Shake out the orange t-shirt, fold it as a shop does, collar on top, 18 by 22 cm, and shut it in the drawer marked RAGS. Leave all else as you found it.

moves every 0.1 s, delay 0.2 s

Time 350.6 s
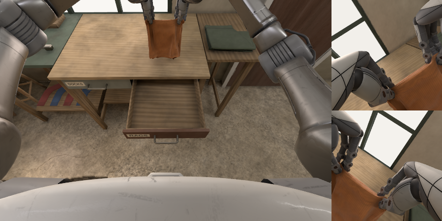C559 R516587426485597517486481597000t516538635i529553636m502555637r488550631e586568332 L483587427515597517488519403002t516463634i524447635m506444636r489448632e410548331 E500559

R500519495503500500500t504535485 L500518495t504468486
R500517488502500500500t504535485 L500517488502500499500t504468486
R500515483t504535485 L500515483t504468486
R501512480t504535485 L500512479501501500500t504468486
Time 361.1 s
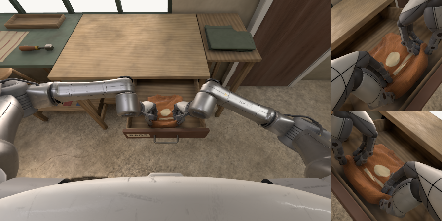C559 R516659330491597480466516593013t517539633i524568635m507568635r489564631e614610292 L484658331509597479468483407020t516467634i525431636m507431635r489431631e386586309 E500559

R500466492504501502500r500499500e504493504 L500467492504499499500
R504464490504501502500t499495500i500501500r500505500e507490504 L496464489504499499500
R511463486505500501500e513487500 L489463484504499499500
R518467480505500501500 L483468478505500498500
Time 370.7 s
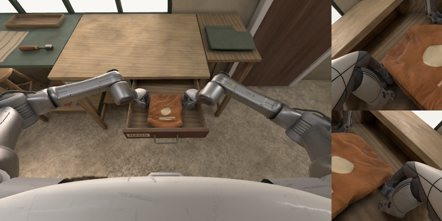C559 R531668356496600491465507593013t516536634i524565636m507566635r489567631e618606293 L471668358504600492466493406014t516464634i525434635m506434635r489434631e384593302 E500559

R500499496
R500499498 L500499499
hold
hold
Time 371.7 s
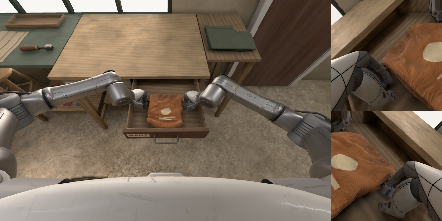C559 R531668354496600491465507593013t516536634i524565636m507566635r489567631e618606292 L468667356504600492466494406014t516464634i525434635m506434635r489434631e381592300 E500559

hold
hold
R501499504 L500499503
R501499509 L500500506
R502499516 L501502511
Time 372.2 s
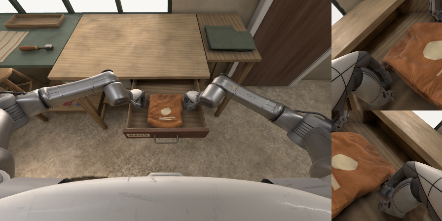C559 R531668354496600491465507593013t516536634i524565636m507566635r489567631e618606292 L467666356504600492466493406014t516464634i525434635m506435635r489434631e380591300 E500559

R502499520 L501503514
R502499522 L500502515
R502499522 L500502514
R502499518 L500501512
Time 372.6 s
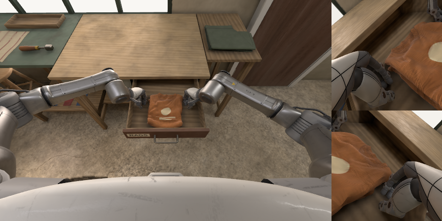C559 R532668362496600491465507593013t516536634i524565636m507566635r489567631e616604296 L467667361504600491466493406014t516464634i525434635m506435635r489434631e382591302 E500559

R502498512 L501501509
R501499506
hold
hold
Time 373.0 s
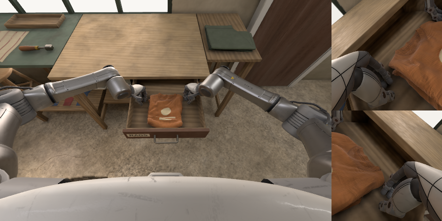C559 R533668368496599491465507593013t516536634i524565636m507566635r489567631e615603298 L467668365504600491466493406014t516464634i525434635m506435635r489434631e384590304 E500559

hold
hold
hold
R499499499 L502499499
R496499499 L504499499
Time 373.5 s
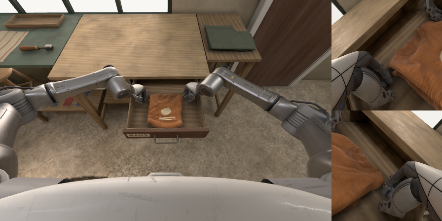C559 R533668369496600491465507593013t516536634i524565636m507566635r489567631e614603299 L467668366504600492466493406014t516464634i525434635m506435635r489434631e384591304 E500559

R493499499 L508499499
R492499499 L510499499
R491499499 L511499499
R491499499 L511499499
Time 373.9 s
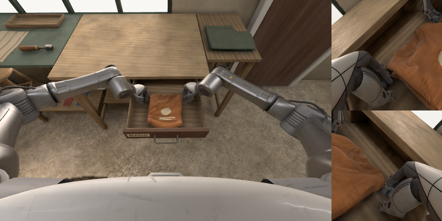C559 R531668369496600491465507593013t516536634i524565636m507566635r489567631e613603299 L469668365504600491466493406014t516464634i525434635m506435635r489434631e385591304 E500559

R491499499 L510499499
R491499499e492505502 L510499499
R491499499 L511499499
R492499498 L511499499
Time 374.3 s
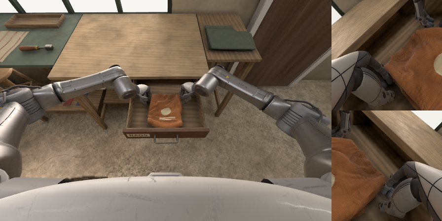C559 R527668369496600491465507593013t516536634i524565636m507566635r489567631e611604301 L474668365504600491467493406014t516464634i525434635m506435635r489434631e388592306 E500559

R493499499 L508499500
R495499499 L506499499
R497499499 L503499499e504504500
hold
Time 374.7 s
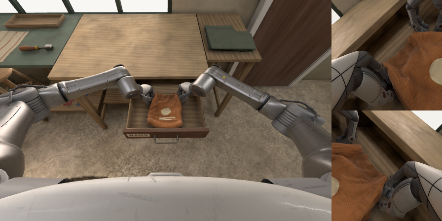C559 R524668369496600491465507593013t516536634i524565636m507566635r489567631e608605301 L477668366504600492467493406014t516464634i525434635m506435635r489434631e391593308 E500559

hold
hold
R503499499 L497499499
R507499499 L493499499
R512498499 L488498499
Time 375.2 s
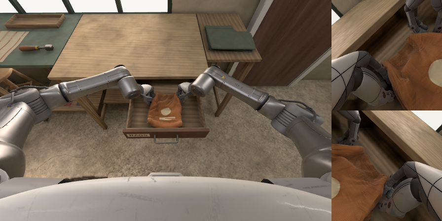C559 R524668368496600491465507593013t516536634i524565636m507566635r489567631e608605302 L478668366504600492466493406014t516464634i525434635m506435635r489434631e391594307 E500559

R515498499 L485498499
R516498499 L484498499
R515498500 L484499499
R513498500 L487499499
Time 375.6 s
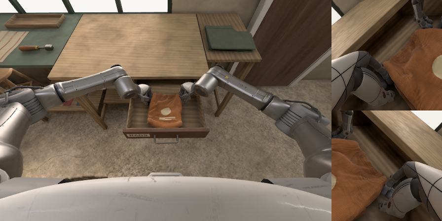C559 R529668368496600491465507593013t516536634i524565636m507566635r489567631e612604300 L473668366504600492466494406014t516464634i525434635m506435635r489434631e387592305 E500559

R509499499 L490499499
R505499499 L495499499
hold
hold
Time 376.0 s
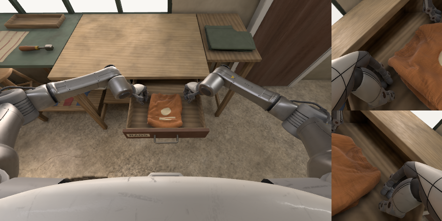C559 R534668369496600491465507593013t516536634i524565636m507566635r489567631e615602299 L468668365504600492466494406014t516464634i525434635m506435635r489434631e384591304 E500559

L500499499
R500498499 L500498499t500503500i500498500m500497500r500498500
R500492499 L500492499t499506500i500494500m500494500r500494500
R500485498e501498501 L500485498t499509500i500491500m500491500r500491500
R499477497 L501476497t498510500i500490500m500490500r500490500
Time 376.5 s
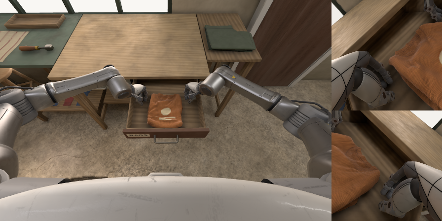C559 R534667369496600491465507593013t516536634i524565636m507566635r489567631e615602299 L468668365504600492466493406017t516466634i525433635m506433635r489432631e384591304 E500559

R498471495 L501470497t498510500i500490500m500490500r500490500
R497467494500500501500 L501467495t498510500i500489501m500489501r500490500
R497470490500499501500 L500468493499500499500t498510499i500490500m500490500r500490500
R496471486500499503500 L500470489t499507500r500493500
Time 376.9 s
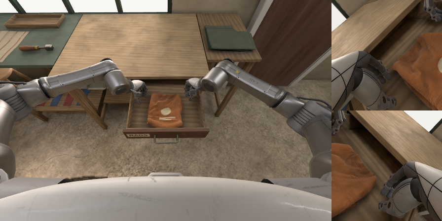C559 R533657368496600491465506593013t516536634i524565636m507566635r489567631e617600299 L468657365504600492467494406042t514478634i525420635m507420635r489419631e382587305 E500559

R495473483500498504500 L498471487500500498500i500497500
R494477479500498505500 L495474485500500498500m500499500
R494480477500498504500e507500492 L491476484500500498500e485490489
R493485476500498504500e506503491 L487479483500500498500
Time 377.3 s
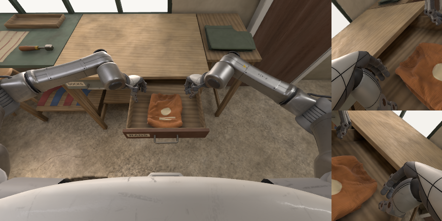C559 R531645361490599492462504593013t516536634i524565636m507566635r489567631e622594299 L467644360507599492466495406059t512487634i525411635m507412635r489411631e376579303 E500559

R492490475500499504500 L482482483500500498500
R491495473500499503500 L478484483500499498500
R491497472500499503500 L476485483
R492498472500499503500 L475487482500499498500
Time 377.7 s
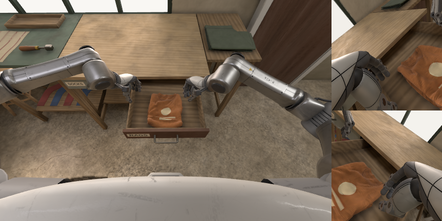C559 R528641351486599492461501592013t516536634i524565636m507566635r489567631e624596295 L460636353510599492467496406059t512487634i525411636m507412635r489411631e368573296 E500559

R492498473500499503500 L475487483
R493498478 L480489486
R495498484499499502500 L486491489499500499500
R498499492 L493496494
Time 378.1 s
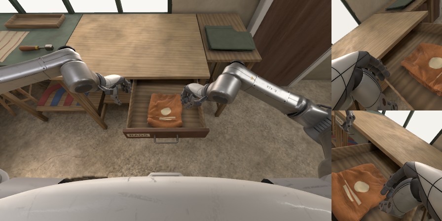C559 R525640341482598492460500591013t516536634i524565636m507566635r489567631e626598292 L452632347511599493468497405059t512487634i525411636m507412635r489411631e361567289 E500559

hold
hold
L500499499
R500499497 L499498498
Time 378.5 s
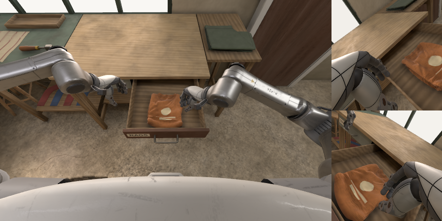C559 R524640338481598491459500591013t516536634i524565636m507566635r489567631e626598290 L449631345512599492468496405059t512487634i525411636m507412635r489411631e358564285 E500559

R498499491501499501500 L494497496501500500500
R496500484 L488495493
R493500474501498503500 L479491489501499500500
R490499467501498504500e500512485 L473488487502498500500
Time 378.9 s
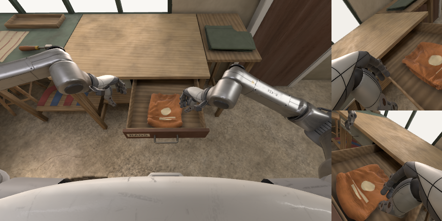C559 R523640336480598492458499591013t516536634i524565636m507566635r489567631e626598290 L447630344512599493468497405059t512487634i525411636m507412635r489411631e358563284 E500559

R489500464501498504500e499515483 L471489486
R488501464500498504500 L474490487501499499500
R487504465500498503500 L478492490501499499500
R487506466500499503500 L483493493
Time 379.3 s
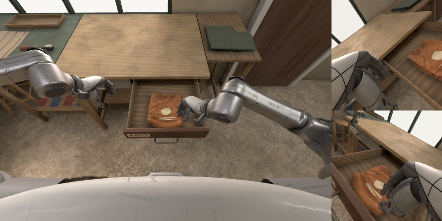C559 R518640322475596492456496590013t516536634i524565636m507566635r489567631e627604283 L435625339513599495470499405059t512487634i525411636m507412635r489411631e351552271 E500559

R486507466501499502500 L488496495
R486509466501499502500 L492497497
R485510466 L495498498
R485510467500500502500e486524478 L495498497
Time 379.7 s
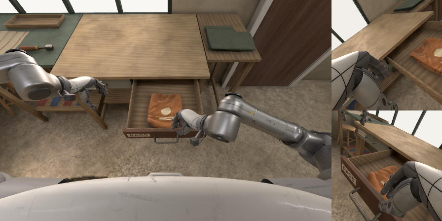C559 R513643310472596493455493589013t516536634i524565636m507566635r489567631e625610278 L430624337513599496470500405059t512487634i525411636m507412635r489411631e350547266 E500559

R486511469e487523476 L495498497
R487515471500500502500e488522471 L496498498
R487519477e480532442 L497498498
R489525483e464543405
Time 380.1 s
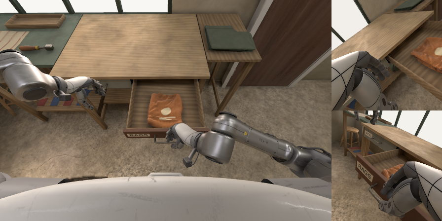C559 R507647297470595493455492589013t516536634i524565636m507566635r489567631e620619269 L427623337513599496470500405059t512487634i525411636m507412635r489411631e349544264 E500559

R491530488e455537396 L500498498
R494534492e458523414
R496530496e468510443
R497522498e479504466
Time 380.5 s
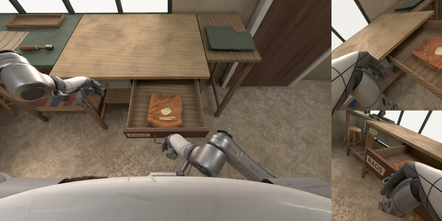C559 R502658291469595492455492589013t516536634i524565636m507566635r489567631e607634238 L427623337513599496470500405059t512487634i525411636m507412635r489411631e349543263 E500559

R499511499e489502483
R500504499
R501500499
hold
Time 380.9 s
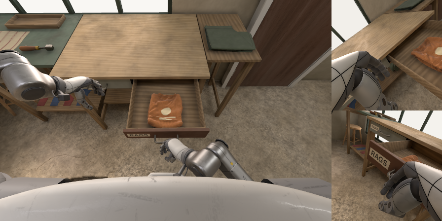C559 R501666290469595493455492589013t516536634i524565636m507566635r489567631e598637221 L427623337513599496470500405059t512487634i525411636m507412635r489411631e349543263 E500559

hold
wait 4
R501500504
R501500508
R501499514501500500500
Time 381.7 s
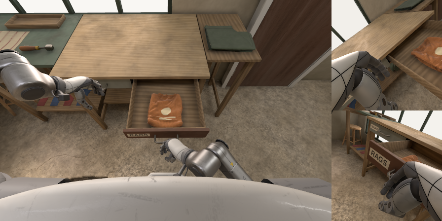C559 R501666290469595493455492589013t516536634i524565636m507566635r489567631e598637221 L427623337513599496470500405059t512487634i525411636m507412635r489411631e349543263 E500559

R501499519e503502524 L501500499
R501500524501501500500r499508503e507500532
R502500526r499511504e506500532
R502500525500501500500r499512504e502501526
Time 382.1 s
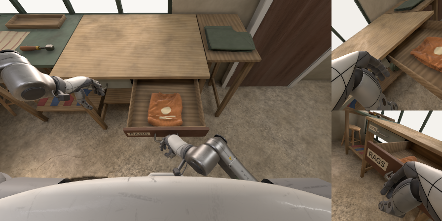C559 R500666297469595494455491589013t516536634i524565636m507565635r489556628e599638229 L427623337513599496470500405059t512487634i525411636m507412635r489411631e349544264 E500559

R502500525m500501500r499513504e499502523
R502500524501501500500r499515504
R502500525r498516505
R502500525r498518505e504498528
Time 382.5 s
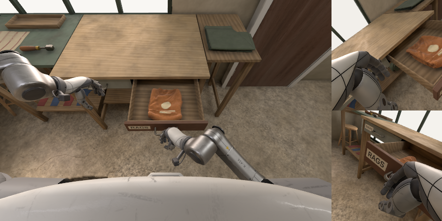C559 R500666304469595495456491589013t516536635i524565636m507565635r489557629e599638236 L427623337513599496470500405059t512487634i525411636m507412635r489411631e349544264 E500559

R502500525r498519504e509495534
R502500524500501500500r498519504e507495531 L501499500
R501500524r498519503e502497524
R501500525501501500500r498518503
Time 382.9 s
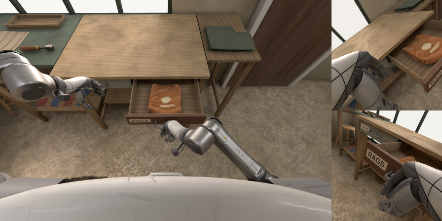C559 R500666313469595496457490590014t516536634i524565636m507566635r489562631e600637245 L427623337513599496470500405059t512487634i525411636m507412635r489411631e349544264 E500559

R501500525
R501499525
R501499524501500501500
R501499524
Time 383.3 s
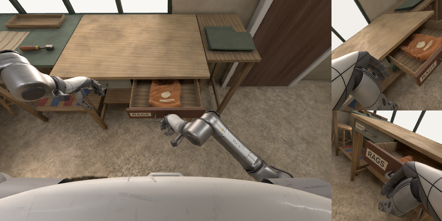C559 R500666321469595497458489590014t516536634i524565636m507566635r488566632e599637253 L427623337513599496470500405059t512487634i525411636m507412635r489411631e349544264 E500559

R501499524501501500500e501495523
R501499525502501500500e504492527
R502499525502501500500e503492524
R502499524502501500500e500494519
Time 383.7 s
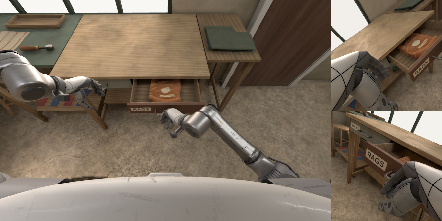C559 R500666330469595499460488591014t516536634i524565636m507566635r488566632e599635260 L427623337513599496470500405059t512487634i525411636m507412635r489411631e349543264 E500559

R502499524502502500500
R502499525502502500500
R502499525502502501500
R502499525r499514502
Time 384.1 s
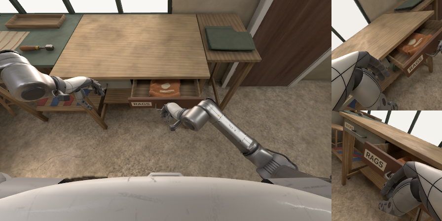C559 R500666338469595502462486591014t516536634i524565636m507566635r489567632e599633267 L427623337513599496470500405059t512487634i525411636m507412635r489411631e349544263 E500559

R502499524502502500500
R502499524502502500500e494498512
R502499524502502500500e493498512
R502498524502502500500r498514502e494497513
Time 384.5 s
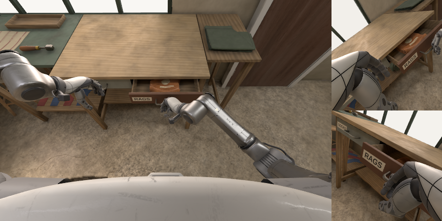C559 R500666348468595505465483592014t516536634i524565636m507566635r489567631e596632273 L427623337513599496470500405059t512487634i525411636m507412635r489411631e349543263 E500559

R503498525503502500500e495496514
R503499525r498514502e495496514
R503499525502501500500
R502499524502502500500
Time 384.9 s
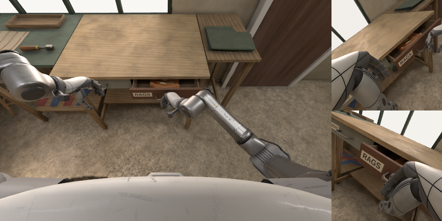C559 R499666356468594508467481592014t516536634i524565636m507566635r489566631e595632276 L427623337513599496470500405059t512487634i525411636m507412635r489411631e349544263 E500559

R502499524502502500500
R502500520
R502500515501501500500r497514503
R502500509
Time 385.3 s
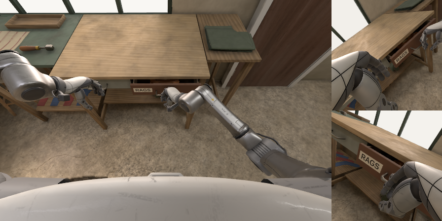C559 R499666365468594511469479593014t516536634i524565636m507566635r489566631e592630282 L427623337513599496470500405059t512487634i525411636m507412635r489411631e349543263 E500559

hold
Rr498514503
R503501503
hold
R503501505
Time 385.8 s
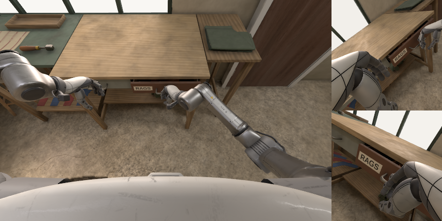C559 R499665367469594512470478593014t516536634i524565636m507566635r488567631e591630283 L427623337513599496470500405059t512487634i525411636m507412635r489411631e349543263 E500559

R503501508
R503501509r499513503
R502502509
R502502509
R502502509e503493511
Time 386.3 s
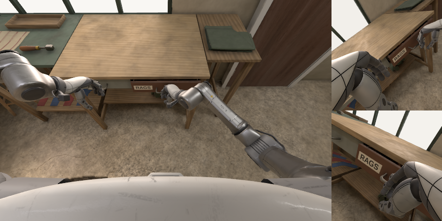C559 R499665369469594512470478593014t516536634i524565636m507566635r489566632e591629284 L427623337513599496470500405059t512487634i525411636m507412635r489411631e349544263 E500559

R502502508e505491513
R502502508r498513503e505490514
R502501509e503492512
R502502509e501494509
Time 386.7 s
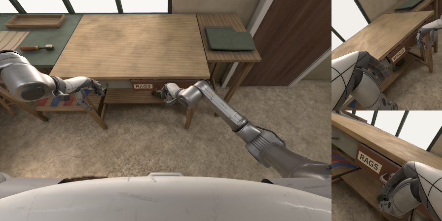C559 R499665371469594512470478593014t516536634i524565636m507566635r489566632e592628287 L427623337513599496470500405059t512487634i525411636m507412635r489411631e349543264 E500559

R502502509r498513502
R502502508
R502502508
R502502508
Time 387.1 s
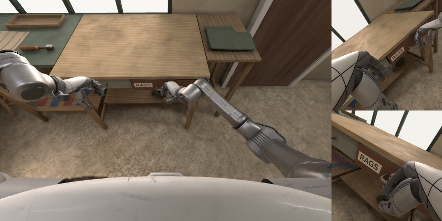C559 R499665373469594512470478593014t516536634i524565636m507566635r489566632e592626290 L427623337513599496470500405059t512487634i525411636m507412635r489411631e349543263 E500559

R502502509
R502502509
R502502509
R502502508
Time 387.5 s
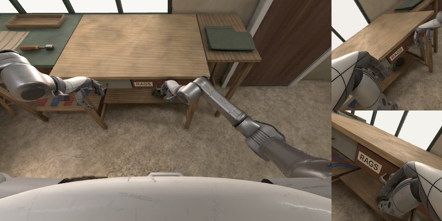C559 R499665376469594512470478593014t516536634i524565636m507566635r489565631e591625292 L427623337513599496470500405059t512487634i525411636m507412635r489411631e349543263 E500559

R502502508
R503502509
R503502510r498518504
R501500500500500500500r498520504
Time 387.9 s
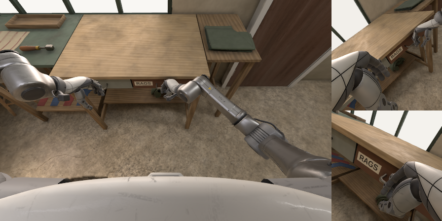C559 R499665378469594512470478593013t516536634i524565636m507565635r489562630e591624293 L427623337513599496470500405059t512487634i525411636m507412635r489411631e349543264 E500559

Rr498521504
Rr499519504
hold
hold
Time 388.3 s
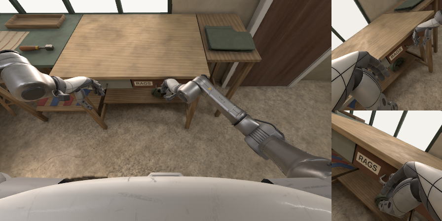C559 R499664377469594514470477593014t516536635i524565636m507566635r488566631e591624292 L427623337513599496470500405059t512487634i525411636m507412635r489411631e349544263 E500559

hold
R501502492
R502502483498498501500
R503501477r500511502
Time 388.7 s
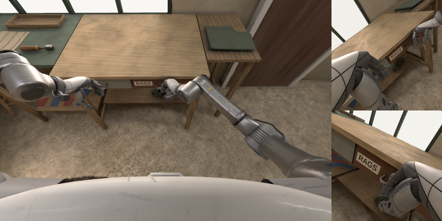C559 R499665376469594514471477593014t516536634i524565636m507566635r488571633e591625291 L427623337513599496470500405059t512487634i525411636m507412635r489411631e349543263 E500559

R504500477498498501500r501497500
R503499484r501487498
R501499493r500486497
hold
